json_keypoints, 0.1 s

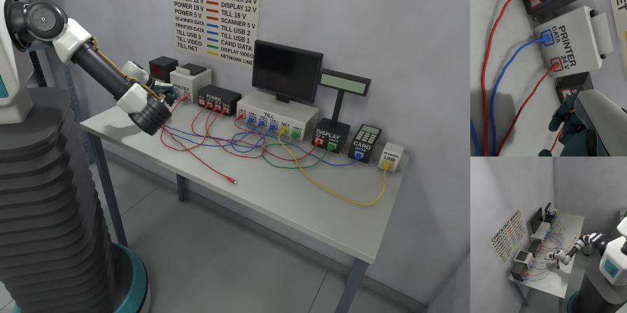R 274 -470 62, -25 -40 -88, 85 -52 0, 14, tips 17 27 107, 18 67 108, 6 44 74, -10 40 66, -22 39 60. Base. Camera -940 -443 695, 78 -20 -59, -23 -97 3
{"arm": {"points": [303.7, -421.5, 168.2, 259.7, -460.8, 62.3, 288.3, -478.2, 62.2], "thumb": [17.3, 26.7, 106.7], "index": [17.8, 66.8, 108.0], "middle": [6.4, 43.6, 74.0], "ring": [-9.9, 40.0, 65.8], "little": [-21.7, 39.3, 59.6]}, "base": [0.0, 0.0, 0.000]}

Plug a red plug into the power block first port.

{"arm": {"points": [302.5, -421.9, 168.2, 258.4, -461.2, 62.3, 287.4, -478.9, 62.3], "thumb": [17.0, 26.6, 106.6], "index": [17.8, 66.8, 107.9], "middle": [6.4, 43.5, 73.3], "ring": [-9.9, 39.9, 65.8], "little": [-21.3, 39.3, 58.9]}, "base": [-27.3, -17.0, -0.071]}
